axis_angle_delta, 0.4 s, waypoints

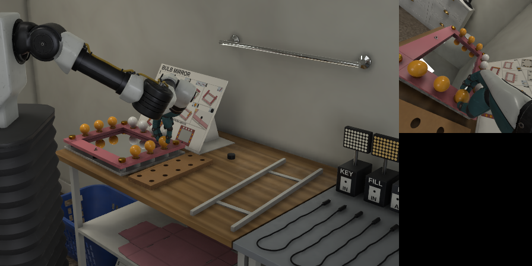R 396 -461 81, 0 0 -100, 70 71 0, 28, tips 15 24 124, 25 66 125, 5 67 125, -10 43 56, -22 42 51. Base. Camera -1496 -664 779, 94 3 -34, 3 -100 -1

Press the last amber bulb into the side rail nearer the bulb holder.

position: 0.0 0.1 0.2; rotation: -0.62 -0.27 0.74 0.1; gripper: 4.7; thumb: 0.0 -1.3 -0.1; index: -0.1 1.3 0.0; middle: 0.0 1.4 0.0; ring: 0.0 -0.2 0.4; little: 0.0 -0.2 0.4
base: 0.0 0.0 0.0
